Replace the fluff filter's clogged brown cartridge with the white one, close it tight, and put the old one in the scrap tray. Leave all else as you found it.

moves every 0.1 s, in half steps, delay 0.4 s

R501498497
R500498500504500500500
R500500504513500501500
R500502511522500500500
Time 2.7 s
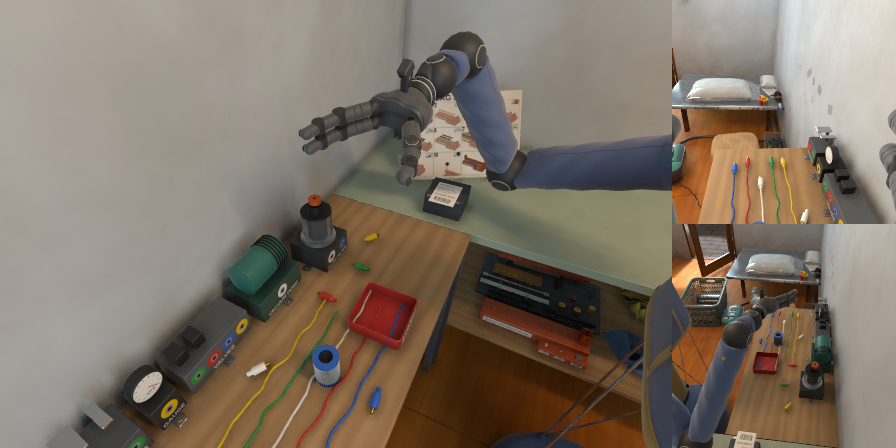C540 R503565374438518423422496562152t500408677i515590678m485590678e616634468

R501506513530500498500e501426543
R500506515537500500500e510398559
R501506519539500499500e518384562
R501506519537500500500e519384555
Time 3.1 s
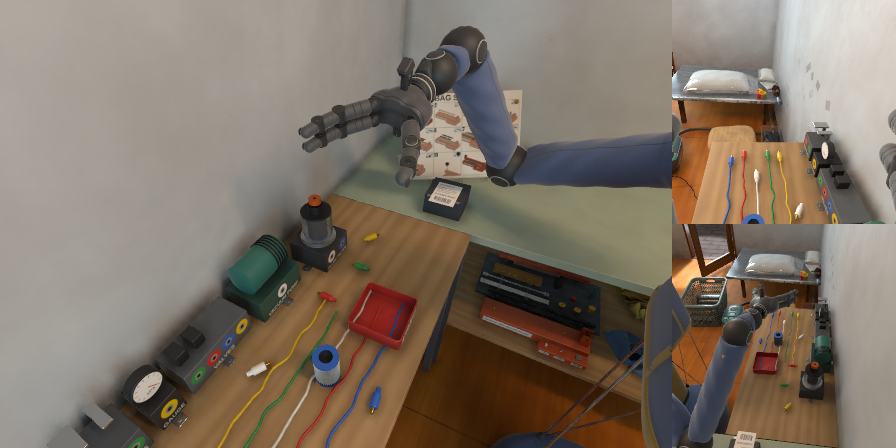C540 R503566375438522424422492562152t500408677i515590678m485590678e615632470

R501506517536500498500e518384549
R500508520536502498500e515384539
R500506520537502500500e513386531
R501506517537500500500e513390525
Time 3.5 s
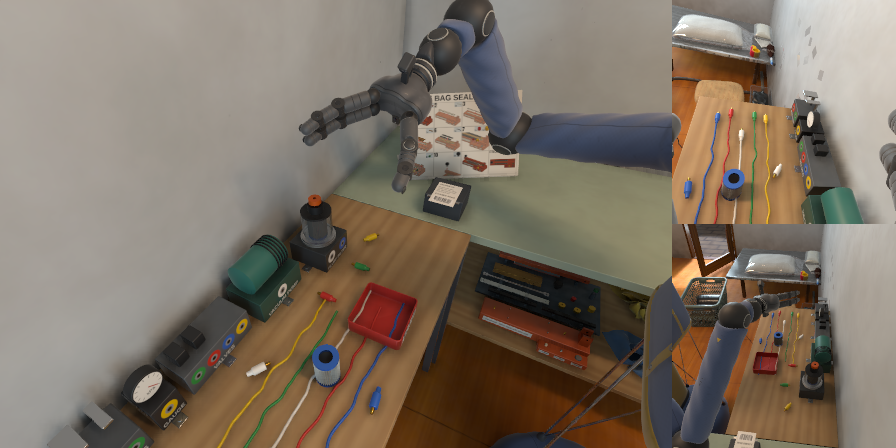C540 R503568380438541433422476558152t500408677i515590678m485590678e616612480

R501506517539500499500e504390516
R501508517539500499500e502390510
R501508517536500498500
R501508519536502498500e504396500
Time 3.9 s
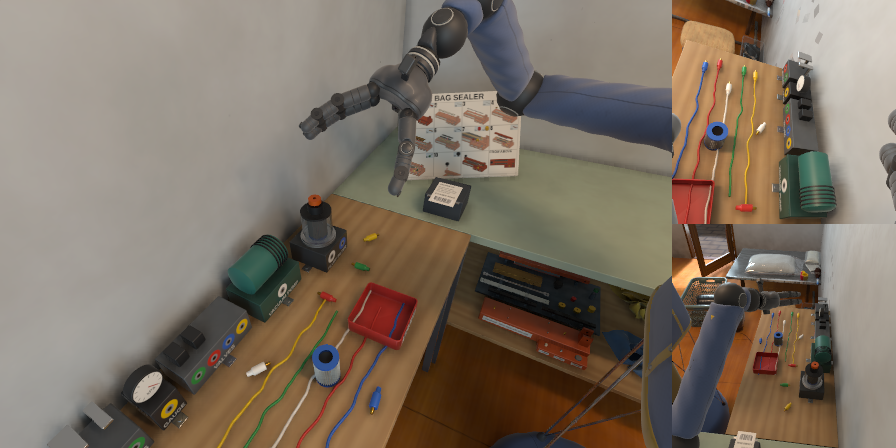C540 R502571385438557446422462550152t500408677i515590678m485590678e619587489

R501508517537502500500e507386497
R503504516539500499500e501394491
R502510514536500498500e496406484
R499508518537500500500e496406480
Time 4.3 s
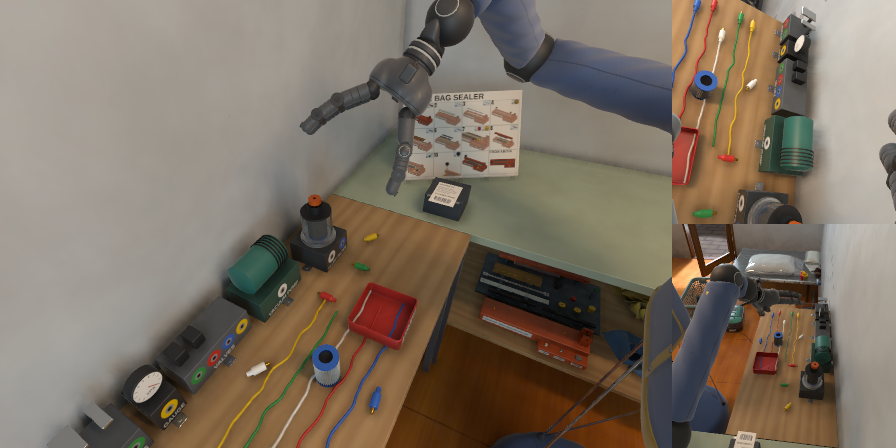C540 R502573390438570463422451538152t500408677i515590678m485590678e619565491

R501508517537502500500e494406476
R503510516537502500500e489410470
R500508515539500499500e484410463
R500508515539500499500e482410458
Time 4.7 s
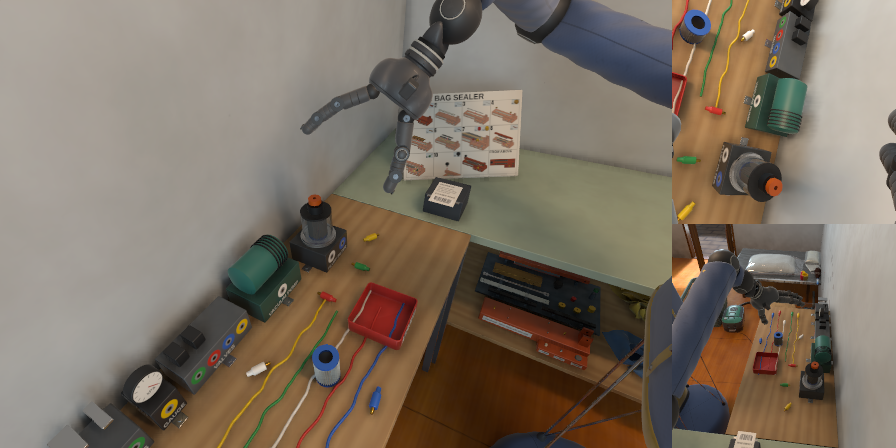C540 R502576395438577484422442523152t500408677i515590678m485590678e619541489

R500510515536502498500e483410455
R503510516536502498500e482414451
R501510517537500500500e479418446
R500508515535500500500e480420441
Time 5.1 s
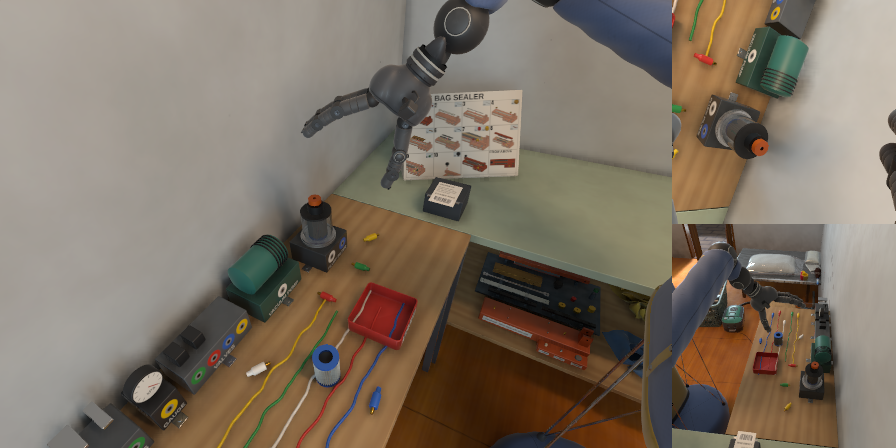C540 R502579400438578506422438507152t500408677i515590678m485590678e616521482

R500508511530500498500e482428442
R502504506519502499500e487450460
hold
R502498499502500499500
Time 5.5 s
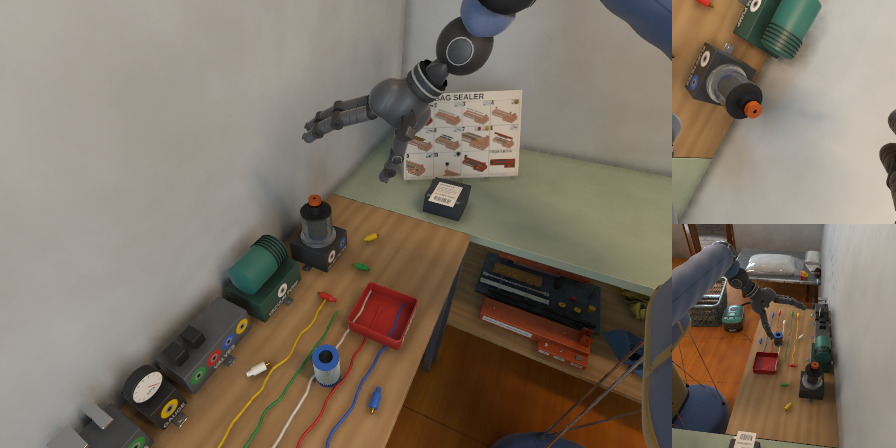C540 R502581405438574527422438490152t500408677i515590678m485590678e612501471

hold
Rt500501500i500499500m500499500
R496502500497504497500t500509500i500491500m500491500e504498500
R487512510489508494500t500512500i500488500m500488500e513490499
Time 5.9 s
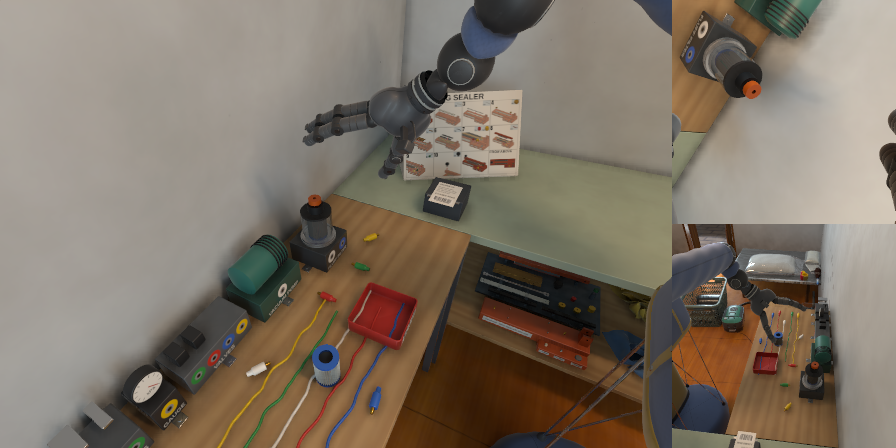C540 R502582407439571535422440484152t500408677i515590678m485590678e609489462

R480520519482512488500t500511500i500489500m500489500e515488500
R475524528477514486500t500509499i500490499m500490499e512492503
R472528531476516484500t500507500i500489500m500489500e502508510
R470528532476518484500t500506500i500489500m500489500e492528517
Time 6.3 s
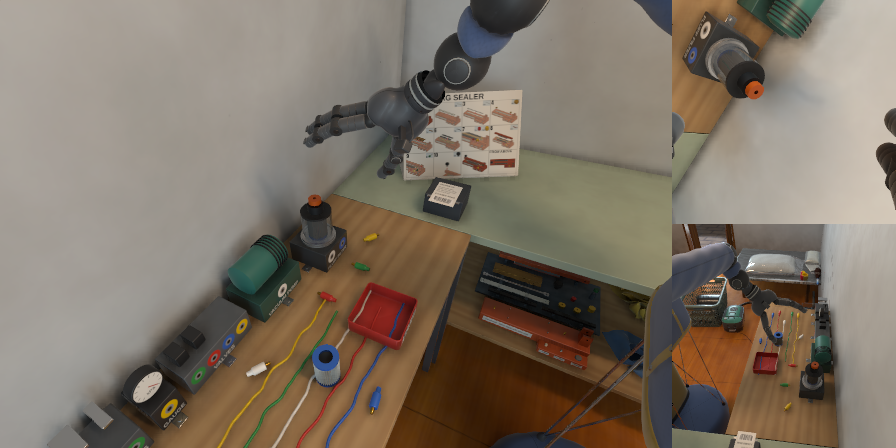C540 R501583408441573535420441486148t500414677i515585679m485585679e610489461

R470530532478518483500t500506500i500488500m500488500e484540518
R471528530478518483500t500507500i500489500m500489500e478540514
R471526530480518483500t500507500i500489500m500489500e473538509
R471528530480520483500t500508500i500488500m500488500e467538503
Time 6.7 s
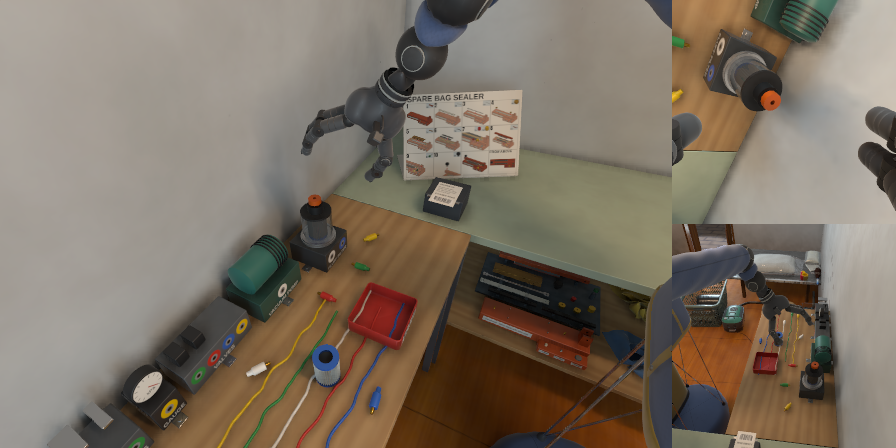C540 R496590414453584528414450505122t500425677i515571678m485571678e611487461

R471530530481520482500t500508500i500488500m500488500
R472530531483520479500t500509500i500488500m500488500
R470530532483520479500t500509500i500488500m500488500e454528483
R470532532483522479500t500509500i500488500m500488500e449512467
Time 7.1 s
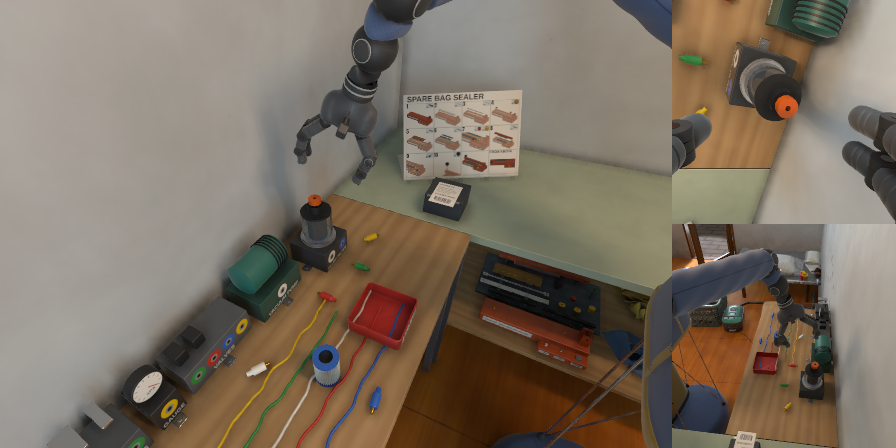C540 R490597422468593518410464525101t500433677i515557678m485557678e606494463

R471532530485522480500t500509500i500489500m500489500e445514462
R473532529488520481500t500511500i500495500m500495500e443522463
R479536522492514486500t500511500i500496500m500496500e450516465
R488536512497508493500t500512500e466514475
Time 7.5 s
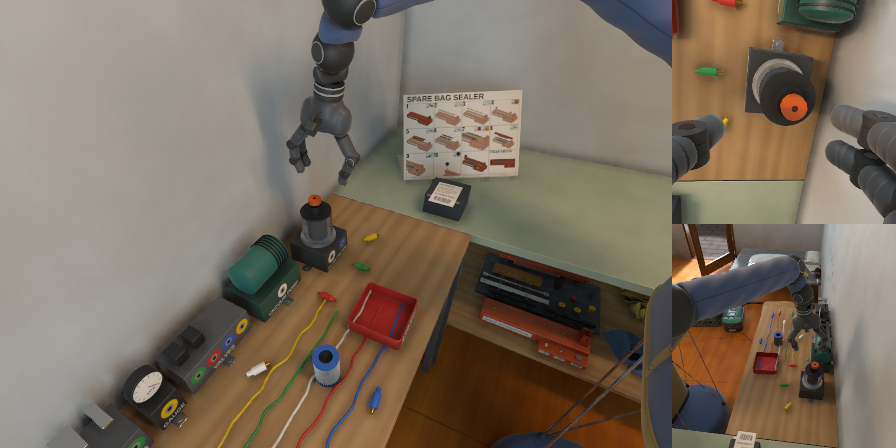C540 R483604429486599508411484543076t500444677i515543678m485543678e597501461

R497526503501504497500t500503499i500496499m500496499e481514491
Rt500511498i500490498m500490498
R503500497500500500500t500503500i500499500m500499500
Rt500510498i500495499m500495499
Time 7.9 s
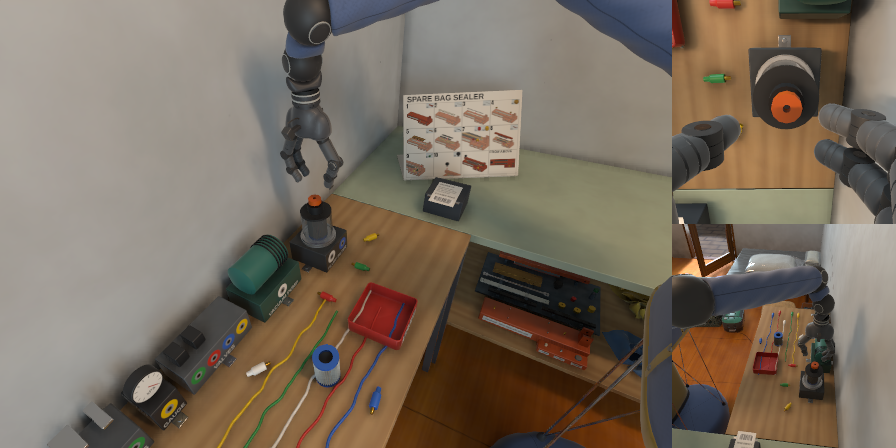C540 R478613435500600500416500555056t500456677i515535678m485535678e586503452

Rt500500501i500505501m500505501
R498508496500506500500
R498522496500514500500t500497501
R500536496501520502500
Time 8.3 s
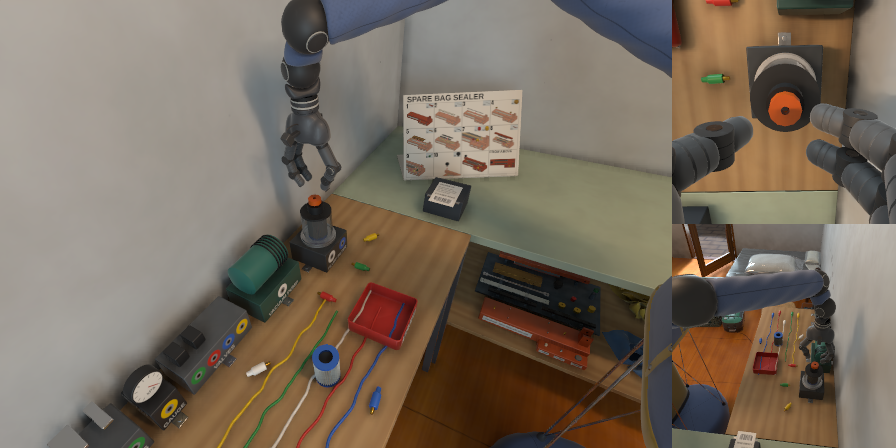C540 R478615435500600500417501556042t500465676i515530677m485530677e585504451

R500544496501524502500t500501500i500499500m500499500
R501542497500518500500t500503499i500498499m500498499
R501538497t500512497i500491498m500491498e488526503
R500524496t500505500i500495500m500495500
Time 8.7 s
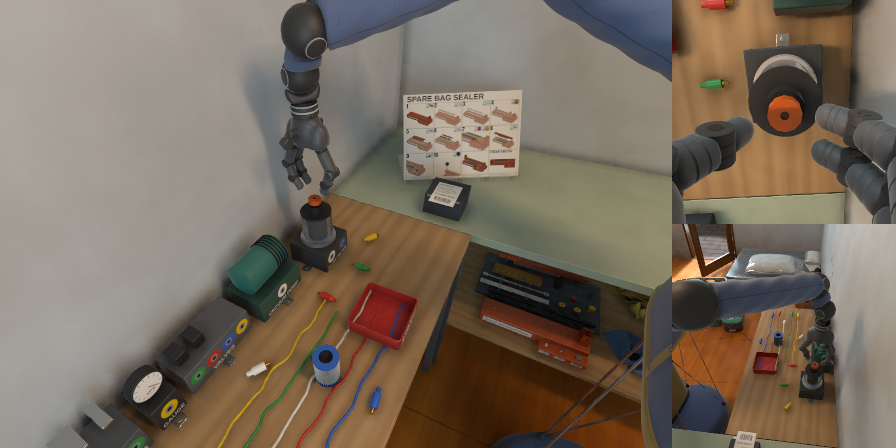C540 R478619435501600500421501562046t500465677i515533678m485533678e584506452

R502512495t500503501
R501502497t500501502i500498501m500498501
Rt500503501i500496501m500496501
Rt500505500i500496500m500496500
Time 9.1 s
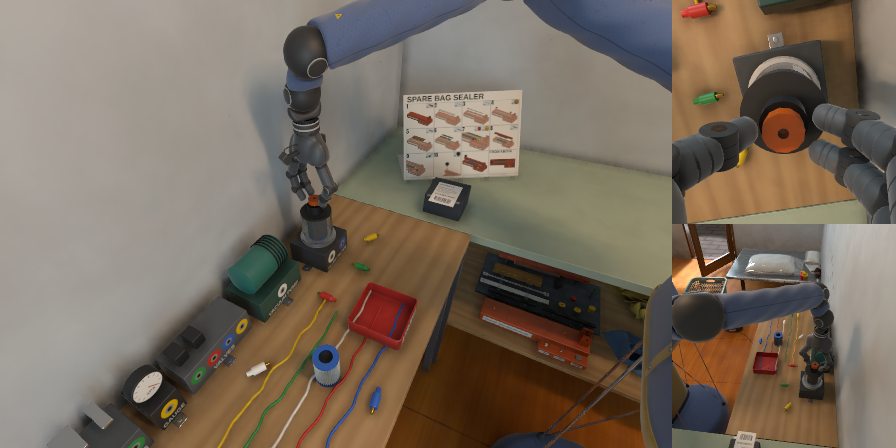C540 R478628435500600500428501569035t500471675i515529677m485529677e582513455

Rt500501500i500495500m500495500
Ri500495500m500495500
R501498497500474500500i500495500m500495500
R501498497500434500500i500495500m500500499
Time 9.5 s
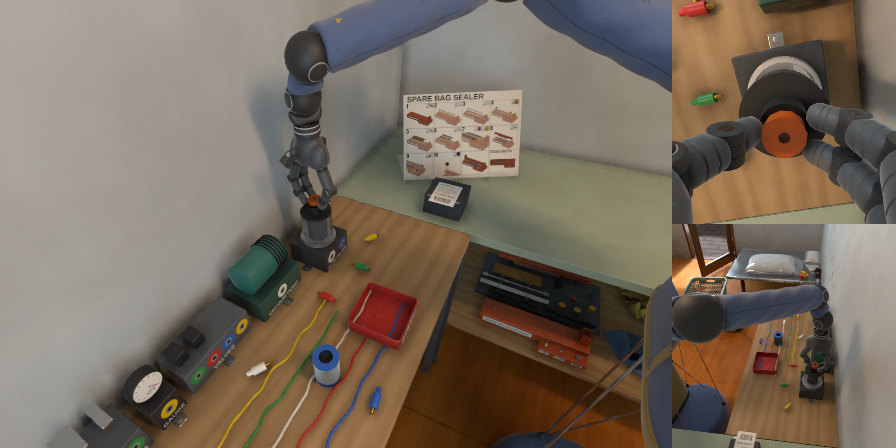C540 R478629435500600500428500569029t500473677i515525678m485525678e582513455

R501498497500406500500t500507498i500496499m500496499e495472478
R502498499500396500500m500497499
R502498499500394500500i500496498e495468472
R503500501500394500500t500506498i500495498m500497499
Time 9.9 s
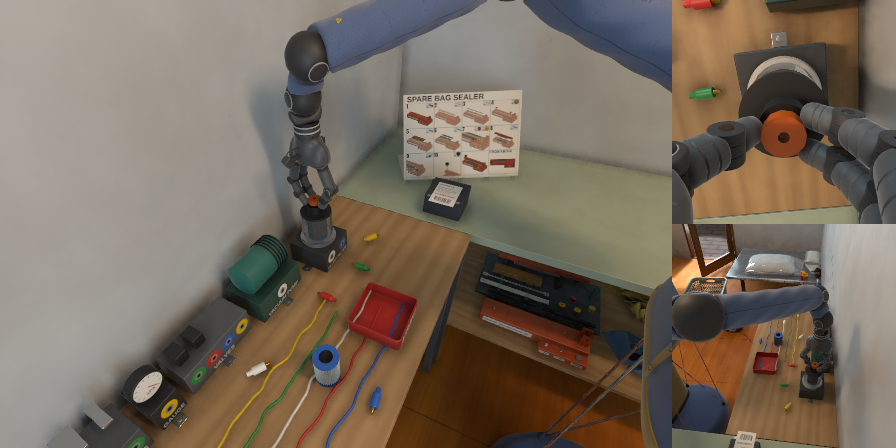C540 R478629435500600500419500558026t500472677i515521678m485522678e582513455

R502498499500396500500t500507498m500496499e491470469
R500498500500396500500i500493498m500495499
R500498500500394500500e490470465
R500498500500392500500t500508497i500492497m500494498
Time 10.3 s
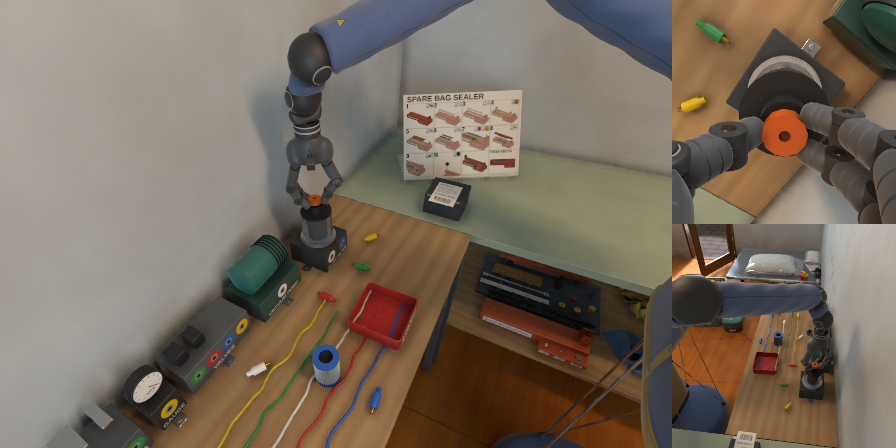C540 R478629435500600500401500485023t500475677i515522678m485520678e582505450

R500498500500392500500e487470458
R500498500500390500500t500509497i500490497m500493498
R500498500500392500500t500509497m500492497e484472452
R500498500500394500500e485480461
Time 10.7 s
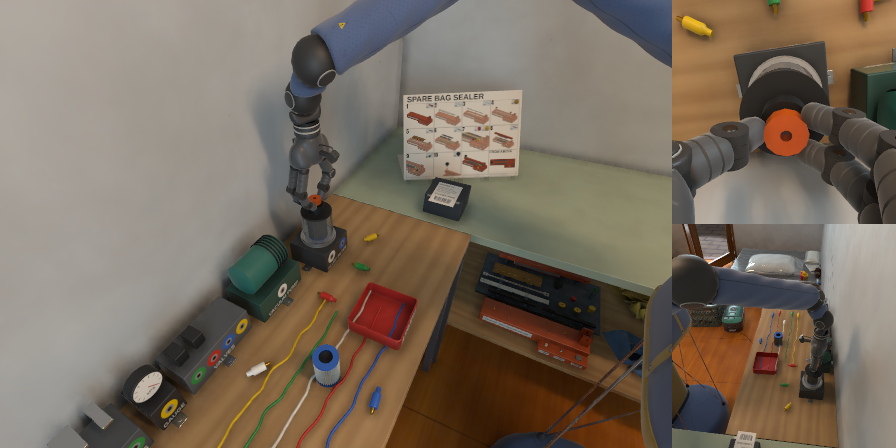C540 R478629436500600500442500419022t500476676i515522678m485520678e581497443

R500498500503402501500t500510496i500488496m500491497e488496481
R498498501501404502500e491506495
R498498501500404500500t500512496i500487496m500490497e493508499
R498498501501402502500e493510499
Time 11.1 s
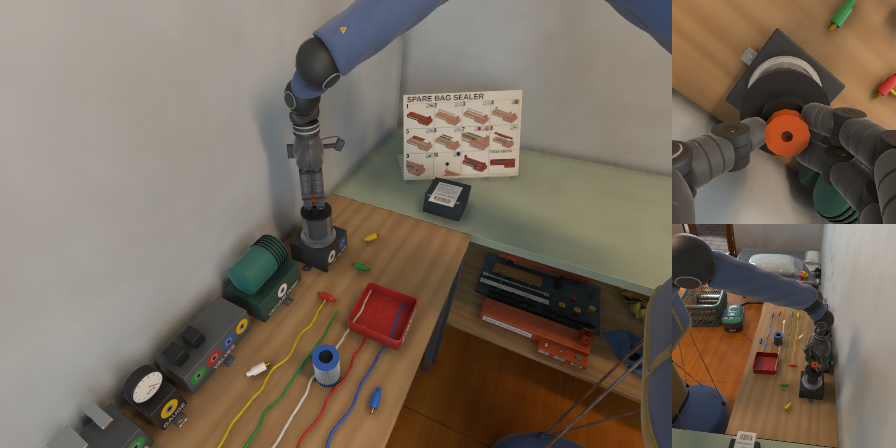C540 R477629436500600499520499402021t500477676i515522678m485520677e580489434

R500498500501402502500t500513496i500486496m500488496e496508500
R500498500501404502500e494508500
R498498501501404502500t500515494i500485495m500487495e494508502
R498498501501406502500e494508502
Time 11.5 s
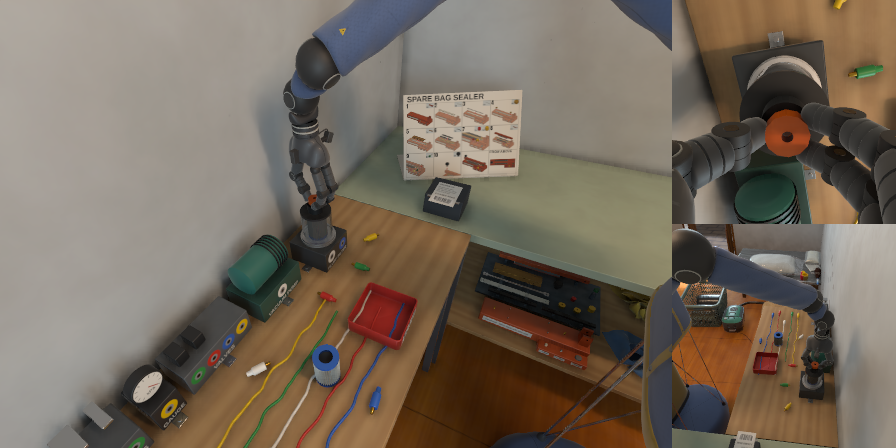C540 R477629435501600499580499440021t500477676i515522678m485520678e579488431

R498498501501404502500t500516494i500484495m500485495e497508503
R498498501501404502500e497506503
R500498500499404503500t500517493i500483494m500484494e500506504
R498498501499404503500e500506506
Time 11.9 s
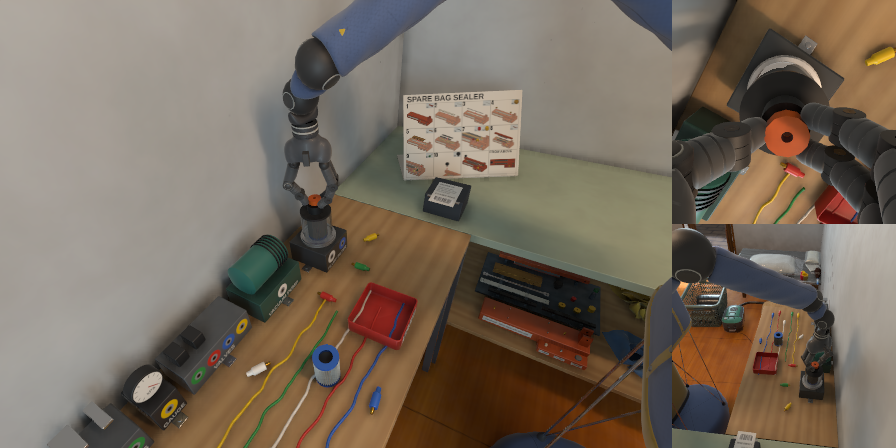C540 R477629435501600499600499509021t500477676i515522678m485520678e578488430

R498498501499408503500t500511496i500489497m500490496e500512511
R498498501499424503500t500502500i500498500m500499500e501520523
R497498499499444503500t500499500i500502500m500502500e502524530
R497498499501472502500t500498500i500503500m500503500
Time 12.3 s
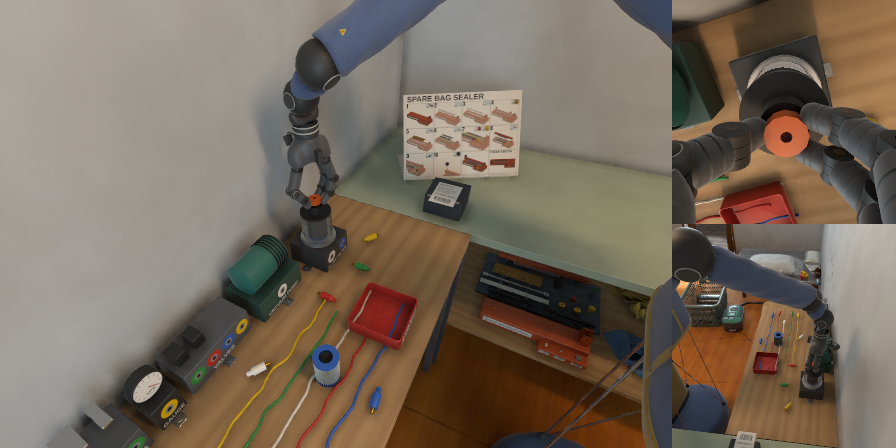C540 R478629435501600500569499572020t500477676i515521678m485519678e578488430

Rt500497499i500505500m500505500
Rt500495499i500507500m500508500
Rt500495500m500508500
Rt500497500m500506500
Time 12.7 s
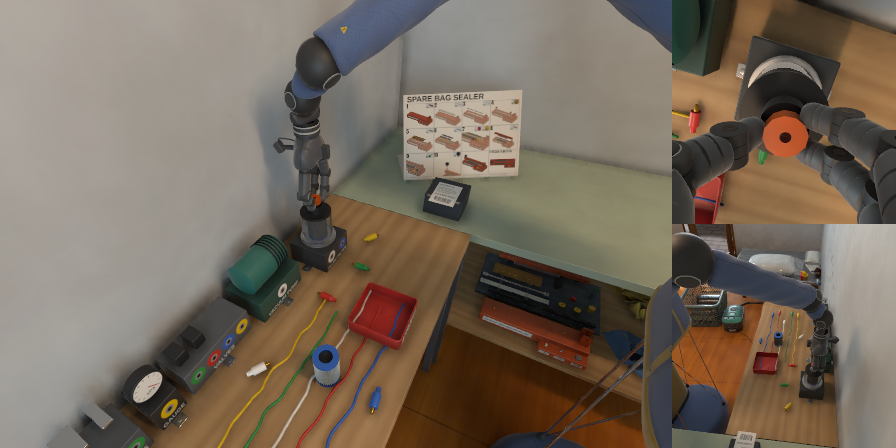C540 R478629435500600500525500597025t500474677i515522678m485521678e579489433

Rm500502500
R502496495
R502494495
hold
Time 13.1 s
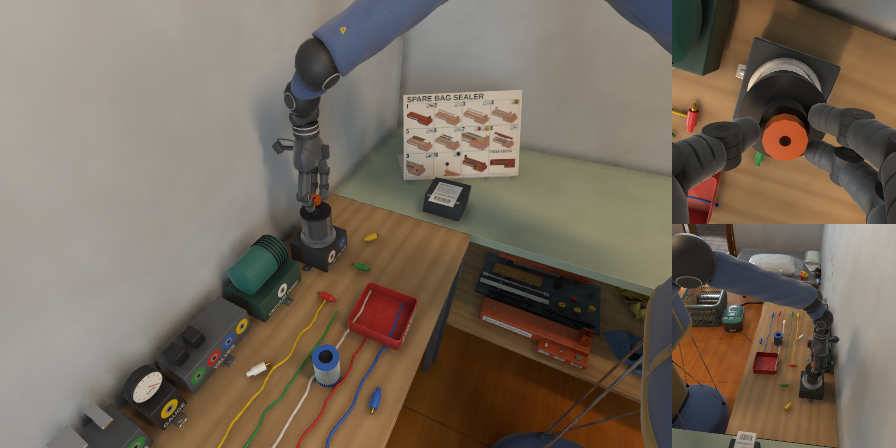C540 R477629435500600500525500597036t500470676i515528678m485528678e579489433

hold
hold
R498498496500544500500e499538533
R498498496500590500500
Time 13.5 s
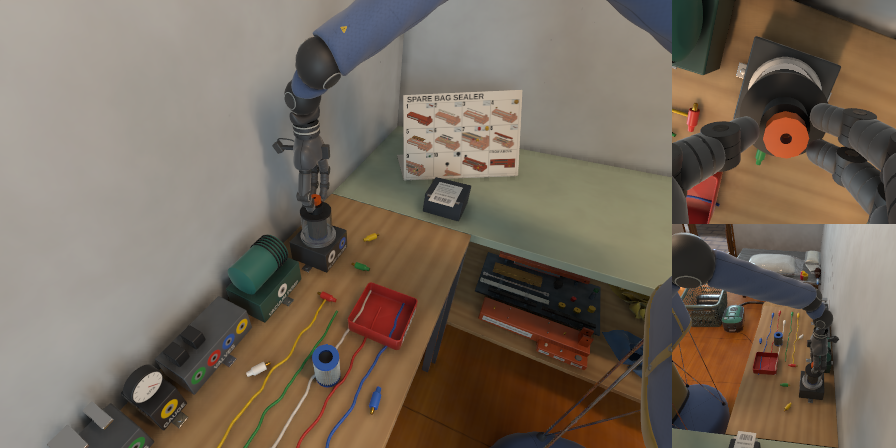C540 R478629435500600500525500597037t500469676i515529678m485530678e580489433

R501500502500606500500
R500498500500608500500
R500498496500606500500
R498496496502608499500
R499496498502606499500e492542523
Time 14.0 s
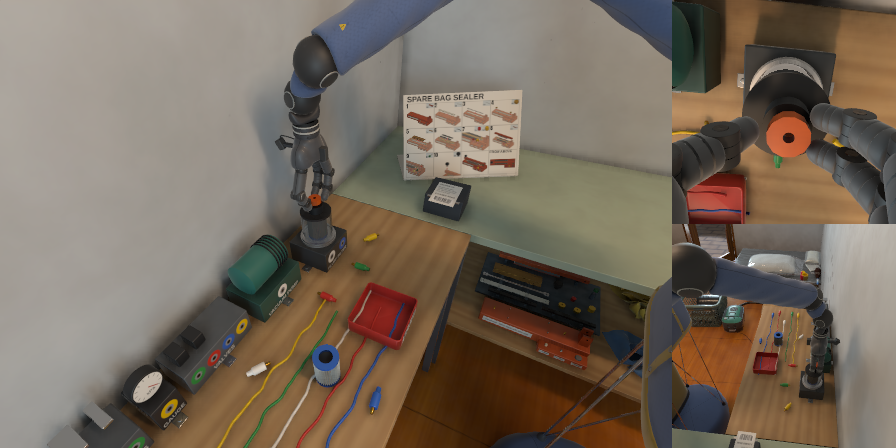C540 R477629435500600500555500584037t500469676i515529678m485529678e581494439

R502498499500604500500
R502498499500604500500
R502500499499602498500e494542518
R502498499499602498500
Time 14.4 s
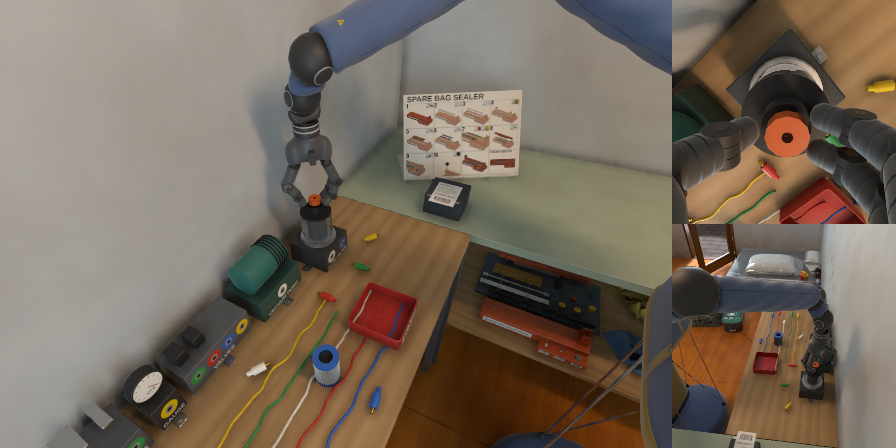C540 R477629435500600500598500517037t500469676i515529678m485529678e582503448

R501496497502602499500
R503498497502602499500
R504498498502602499500e495536513
R502498499500598500500
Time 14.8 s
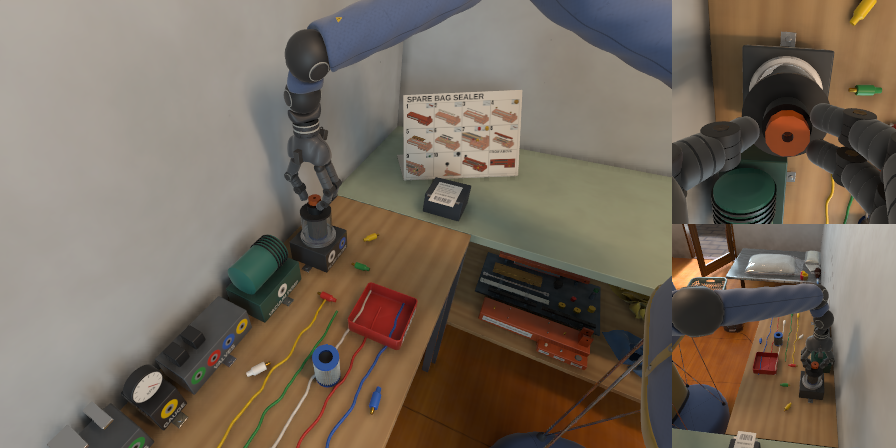C540 R477629436500600499582500443037t500469676i515529678m485529678e582511453

R501498497500598500500
R502500495500596500500e495532509
R502498495500598500500
R502496495502598499500
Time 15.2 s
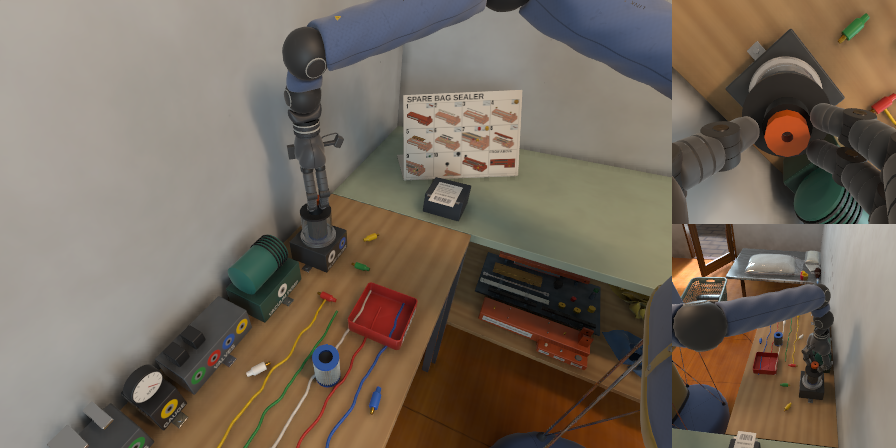C540 R478629436500600500519500402037t500469676i515529678m485529678e582518458

R503498497499596498500e493530505
R503496497500596500500
R502496495500594500500
R502498495500592500500t500501500i500498500m500498500e492522501
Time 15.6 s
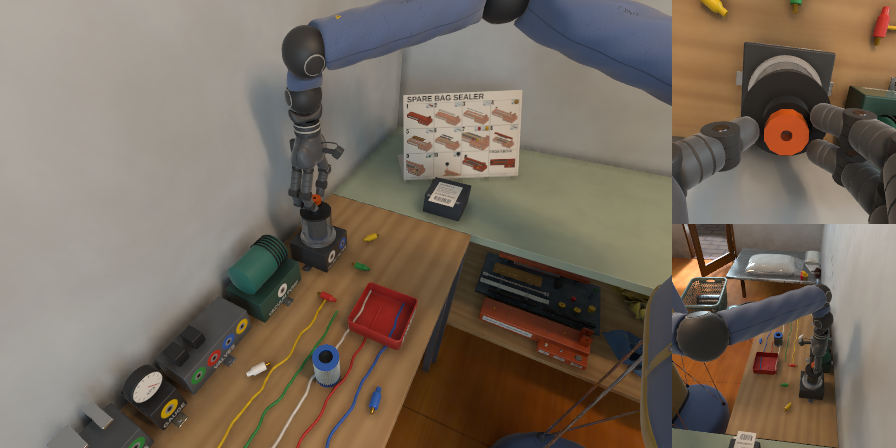C540 R478629436499600500448500415037t500469676i515529678m485529678e583525460

R500498496502592499500t500504500i500495500m500495500e491508495
R500498494502592499500e494506496
R500498494500576500500i500495500m500496500e497504497
R501498497500544500500t500504500i500495500m500495500
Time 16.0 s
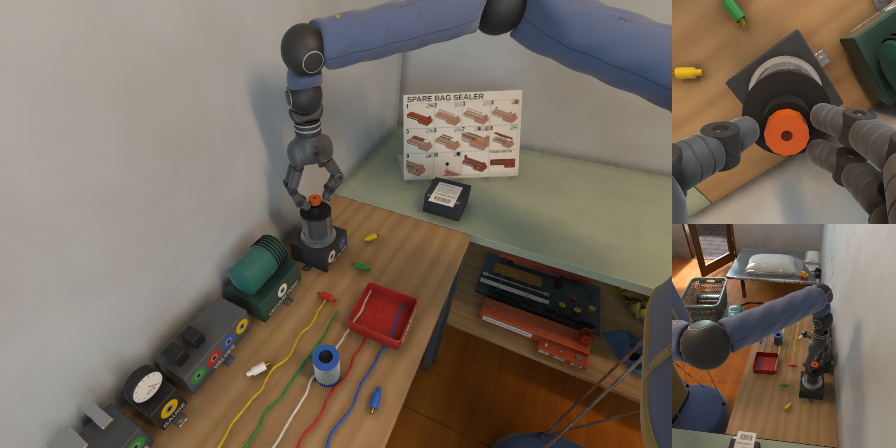C540 R478629436500600500404500470037t500469676i515529678m485529678e583530462

R501496497500516500500i500495500e496496495
R501496497500504500500t500504500i500495500m500496500
Rt500498500i500501500m500495500
hold
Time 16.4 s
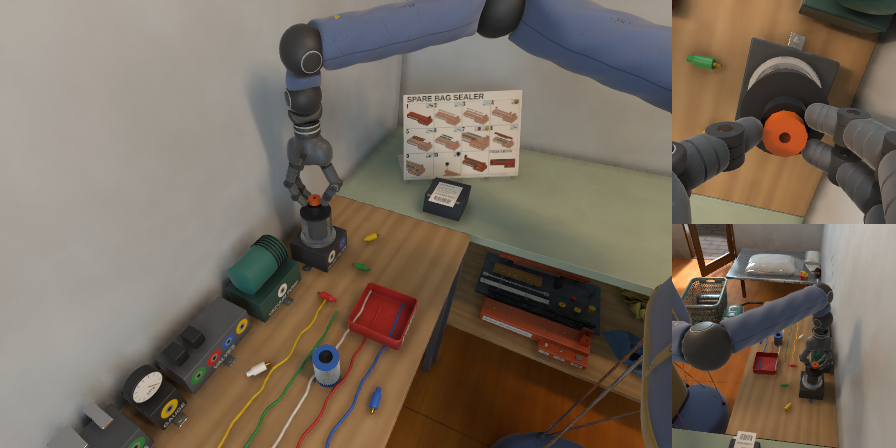C540 R478629435500600500406500535029t500473676i515525678m485525678e582531462

Rt500504499i500496498m500498499
R501498497500478500500t500510497i500491497m500494497e496486491
R503498497500440500500
R503496497500412500500t500511497i500491498m500493498e499472487
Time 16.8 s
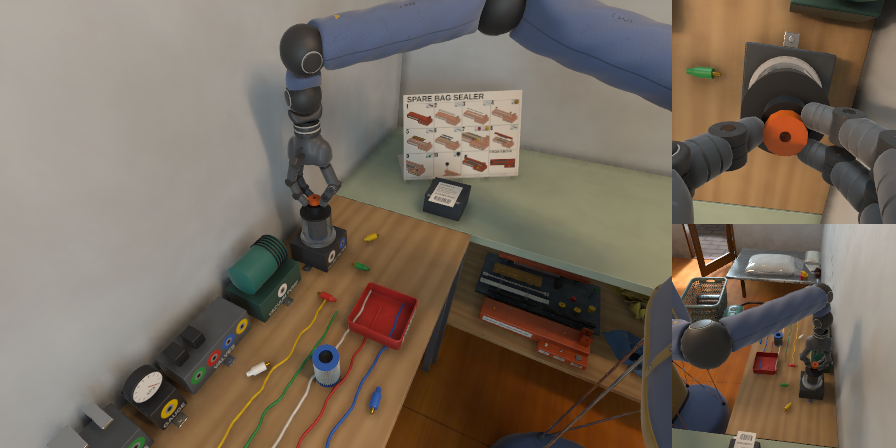C540 R478629435500600500409500542026t500473676i515523678m485520678e582529462

R502496499500402500500t500512496i500490497m500491497
R502496499500402500500t500513496i500488497m500490497
R500498500500404500500t500514495i500487496m500489496e496478486
R500498500500404500500
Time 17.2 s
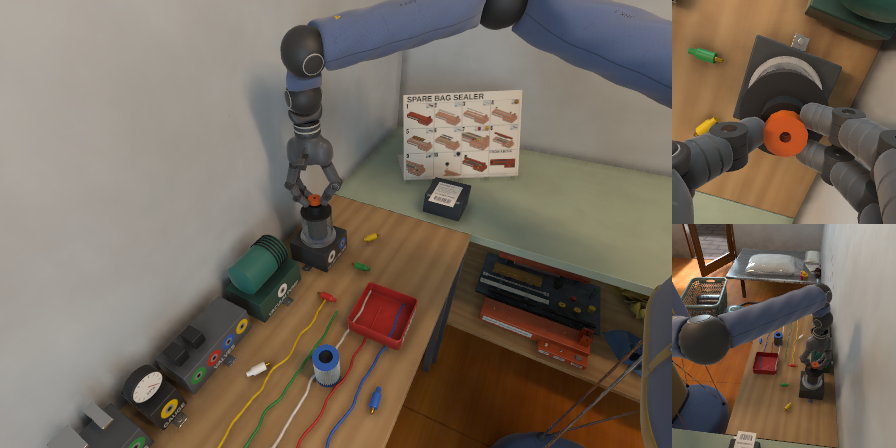C540 R478629435500600500401500514022t500476676i515521678m485520677e582526461

R500498500500402500500
R500498500500398500500e493470479
R500498500502398499500
R500498500502398499500
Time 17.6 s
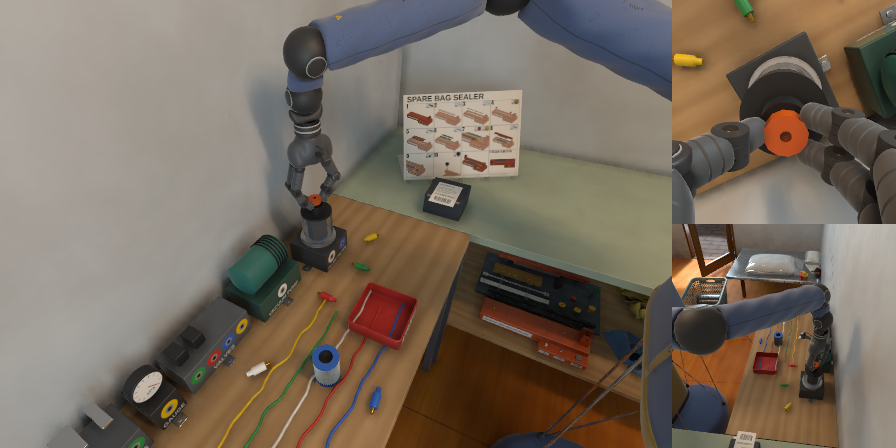C540 R478629436500600500418500443021t500476676i515521678m485520678e583520458

R500498500500398500500
R500498500500398500500e491470473
R500498500503398501500
R499498498503394501500
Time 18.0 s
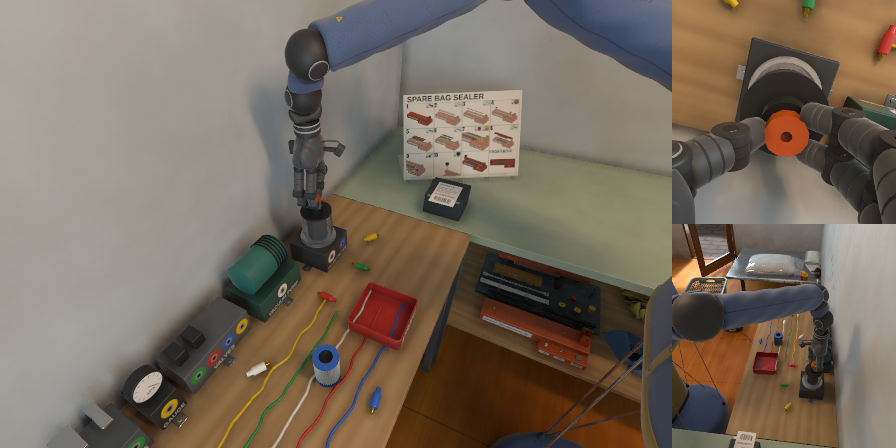C540 R478629436500600500479500402021t500477676i515521678m485520678e582513455

R499498498500394500500e490468465
R499498498500394500500
R501500497501392502500
R501498497501394502500e491468463
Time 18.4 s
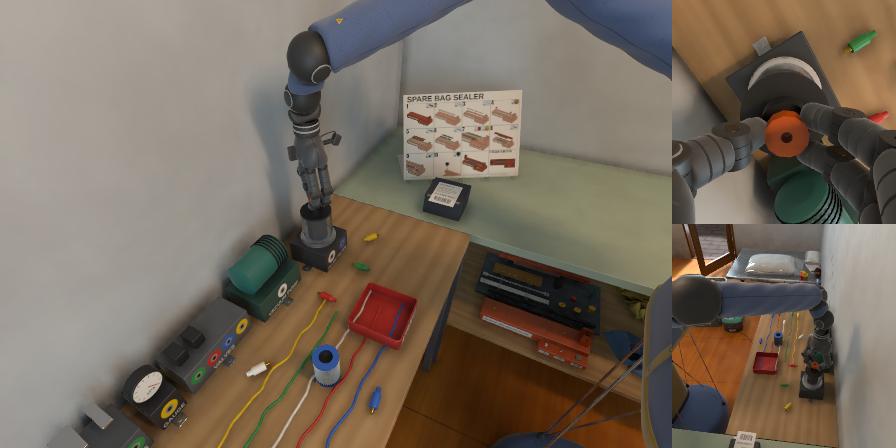C540 R478629436500600500563500422021t500477676i515521678m485521678e582504448

R501500497501392502500
R501500497501394502500
R503500497501396502500
R504500498501400502500
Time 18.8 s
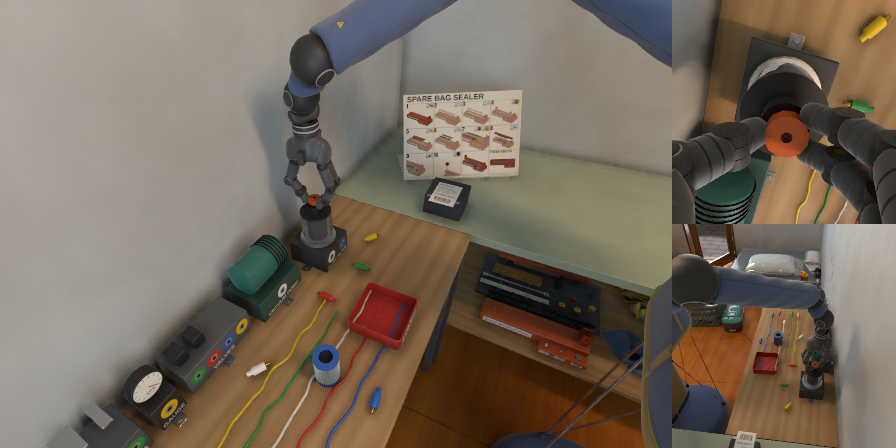C540 R477629435500600499598499481021t500477676i515521678m485520678e581497443

R504500498500402500500e493490477
R503500497500404500500e492502492
R504500498498404501500e496506502
R504500498498404501500e498508505
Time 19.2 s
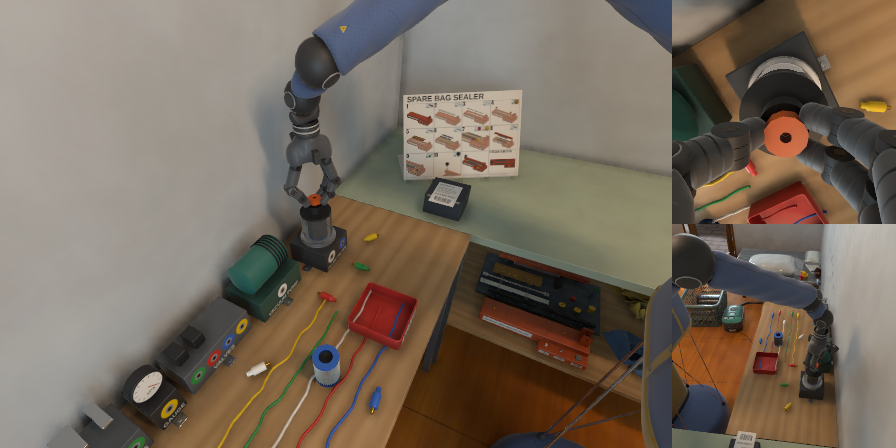C540 R478629435500600500582500557021t500476676i515521678m485520678e580489434

R504500498500410500500t500512496i500490496m500492497e496510506
R503500497500436500500t500505499i500496499m500497499e495514509
R503500497500468500500t500499500i500501500m500501500
R503500497500490500500t500498500i500502500m500502500
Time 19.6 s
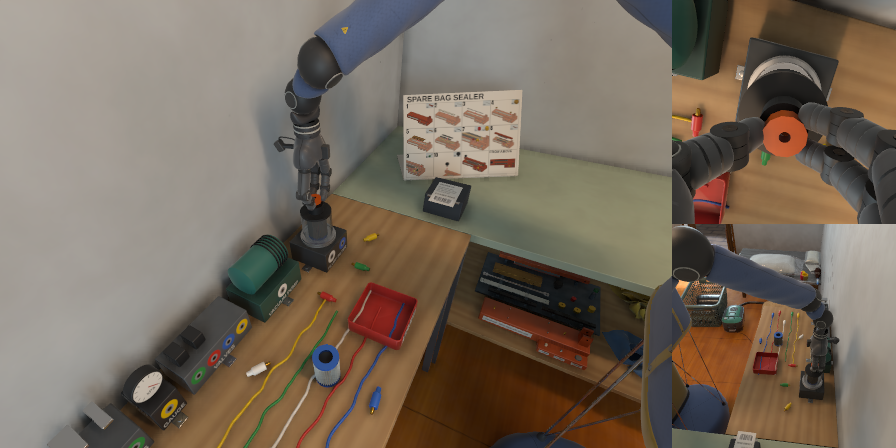C540 R478629435500600500524500597021t500476676i515520678m485519677e579487430

R503500497500498500500t500497500i500504500m500504500
Rt500496500i500505500m500505500e495514509
Rt500495500i500508500m500507500
Rt500497500
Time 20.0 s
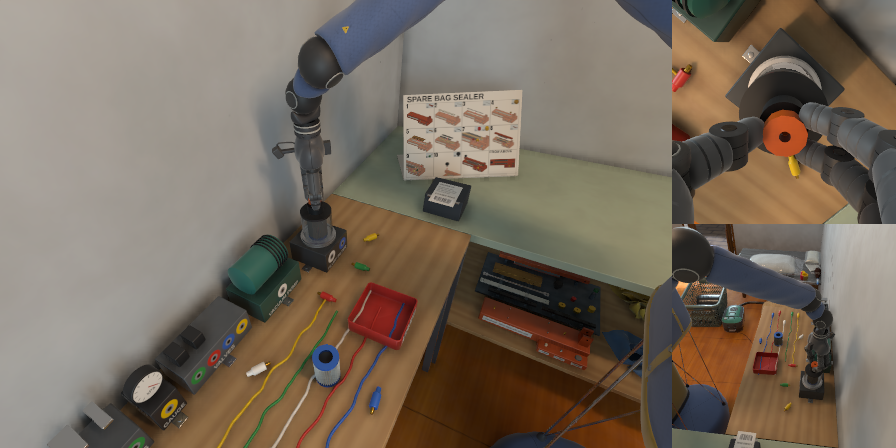C540 R478629435500600500484500599023t500474676i515521678m485520677e580487431

R500498496t500499500i500503500
Rm500502501
R500498496
R498498496
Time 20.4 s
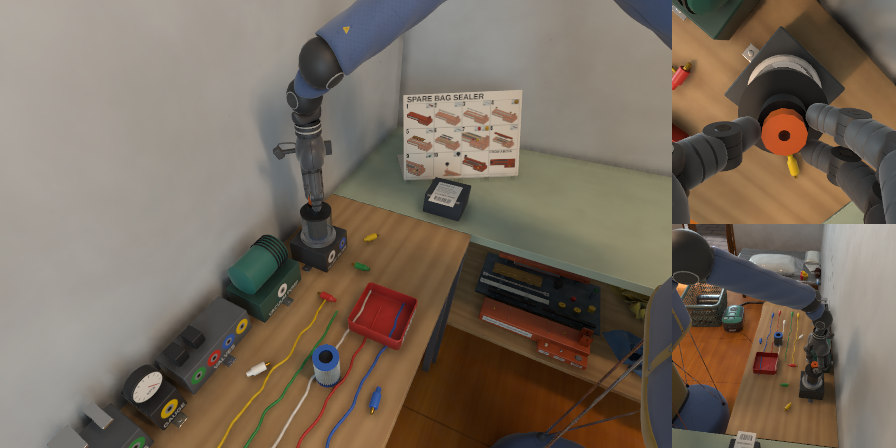C540 R478629435500600500484500599034t500470676i515527678m485526677e580487432

hold
R500498496
hold
hold
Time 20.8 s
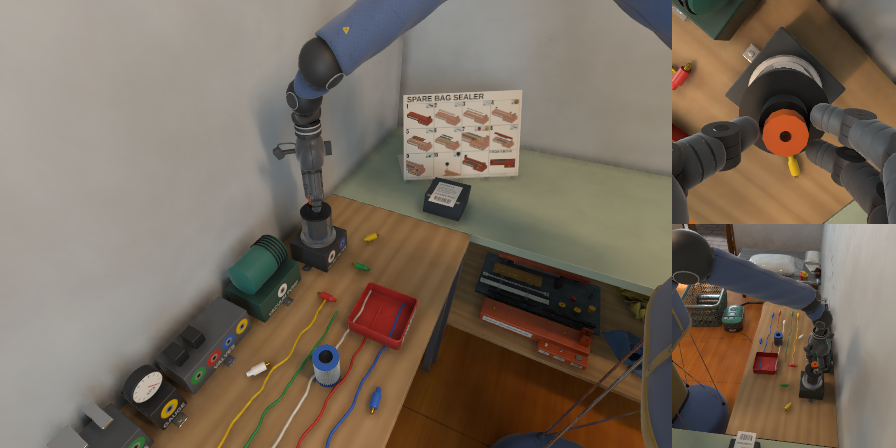C540 R478629435500600500484500599037t500469676i515529678m485529678e580487432

R499498498500544500500e497532529
R498498496500590500500
R500498500500606500500
R497498499502608499500
R497496499502606499500
